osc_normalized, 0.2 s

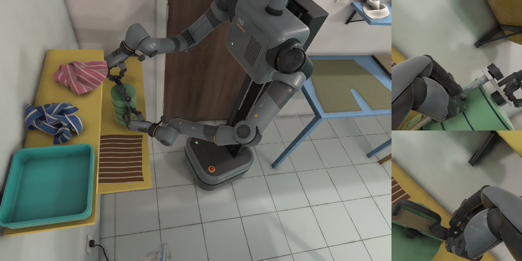R 629 -205 233, 4 0 -100, 99 -13 4, 18, tips 17 29 123, 25 63 124, 6 63 124, -13 42 58. L 618 -76 148, 2 -100 1, -100 -2 0, 0, tips 17 -41 123, 24 -53 124, 6 -51 124, -13 -55 120. Base. Camera 769 619 1026, -36 -45 -82, -88 45 14

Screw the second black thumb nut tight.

[0.001, -0.002, 0.000, -0.001, -0.012, -0.222, 0.94, 0.000, 0.000, 0.000, 0.000, 0.000, 0.000, 0.000, 0.000, 0.000, 0.000, 0.000, 0.000, 0.000, 0.000, 0.000, 0.000, 0.000, 0.000, 1.00, 0.000, 0.000, 0.000, 0.000, 0.000, 0.000, 0.000, 0.000, 0.000, 0.000, 0.000, 0.000, 0.000, 0.000, 0.000]
